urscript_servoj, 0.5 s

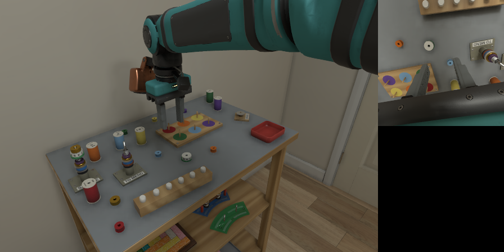R joints 12 1 100 0 78 -12, 657 -127 142, 0 0 -100, 0 100 0, 46. Camera 183 214 456, 66 -56 -50, -66 -75 -3
servoj([0.2083, 0.0252, 1.7476, -0.0046, 1.3635, -0.2047])
rq_move(149)

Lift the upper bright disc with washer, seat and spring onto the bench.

servoj([0.0179, 0.0684, 1.6977, -0.0034, 1.3721, -0.0154])
